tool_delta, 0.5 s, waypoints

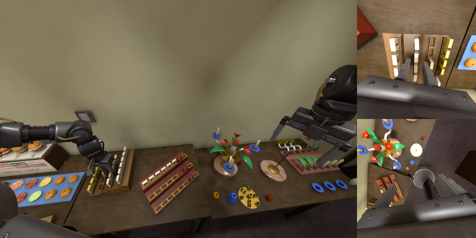R 372 307 239, 0 100 0, 65 0 -76, 110. L -390 627 337, 0 100 0, -100 0 4, 31. Camera 774, 0 62 78, 100 0 0

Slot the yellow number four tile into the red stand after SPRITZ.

R500500500 L524610543500500479500
